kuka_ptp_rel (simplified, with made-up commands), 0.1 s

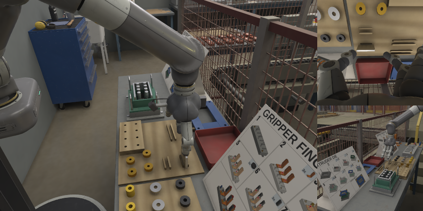R joints 55 47 40 93 -51 63 -94, 591 -257 963, 1 3 -100, 27 96 3, 78, tips 0 -52 175, 30 125 157, 0 50 178, -30 122 159. Torso joints 816. Base. Camera 340 -745 1427, 29 80 -53, 93 -36 -4

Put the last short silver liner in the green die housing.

PTP_REL {A1 0.29, A2 0.47, A3 -0.11, A4 -0.37, A5 -0.22, A6 -0.05, A7 -1.28}
GRIP(78.5)
